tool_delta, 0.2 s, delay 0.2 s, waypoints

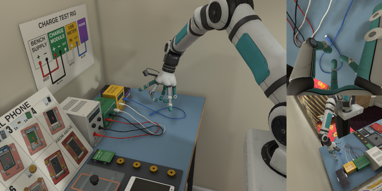R 54 595 980, -28 94 -20, 76 34 55, 30, tips 0 -23 133, 113 -37 129, 14 19 133, -14 18 132, -110 -35 132. Base. Camera 647, -2 50 87, 100 4 0

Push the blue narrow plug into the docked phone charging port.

R500505515500500499501t500500500i499500500m500500500r500500500l496499496 B501500500
